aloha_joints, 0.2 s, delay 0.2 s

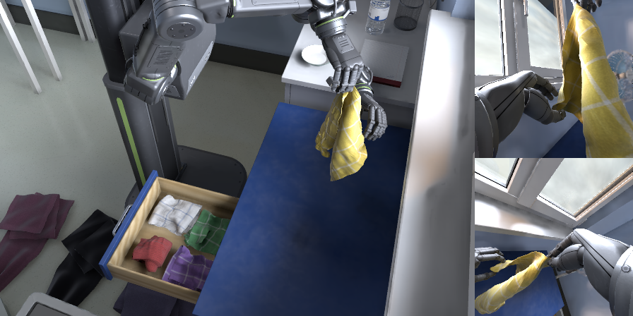R joints 156 14 -144 84 109 -77 84, 567 -198 533, 9 -12 -99, 71 -68 15, 0, tips 11 39 104, 18 43 106, 2 38 106, -10 38 102, -24 39 92. L joints 92 13 -107 68 57 21 75, 621 -155 354, -1 -88 -48, -64 37 -67, 29, tips 13 -18 104, 18 -60 105, 3 -61 105, -10 -60 102, -23 -63 92. Torso joints 566. Base. Camera 606 -992 1217, -23 60 -77, 95 32 -3
[1.609, 0.218, -1.874, 1.180, 0.991, 0.372, 1.305, 0.36, 0.013, -0.018, 0.104, 0.018, -0.060, 0.105, 0.003, -0.061, 0.105, -0.010, -0.060, 0.102, -0.023, -0.063, 0.092, 2.718, 0.238, -2.521, 1.458, 1.910, -1.343, 1.468, 0.00, 0.011, 0.039, 0.104, 0.018, 0.043, 0.106, 0.002, 0.038, 0.106, -0.010, 0.038, 0.102, -0.024, 0.039, 0.092, 0.566, 0.000, 0.000, 0.000]

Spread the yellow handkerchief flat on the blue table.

[1.609, 0.218, -1.874, 1.180, 0.992, 0.372, 1.304, 0.25, 0.013, -0.024, 0.104, 0.018, -0.056, 0.105, 0.003, -0.054, 0.105, -0.010, -0.052, 0.102, -0.023, -0.055, 0.092, 2.718, 0.238, -2.521, 1.458, 1.911, -1.343, 1.469, 0.00, 0.015, 0.058, 0.095, 0.016, 0.029, 0.100, 0.004, 0.033, 0.102, -0.010, 0.038, 0.102, -0.024, 0.040, 0.092, 0.566, 0.000, 0.000, 0.000]
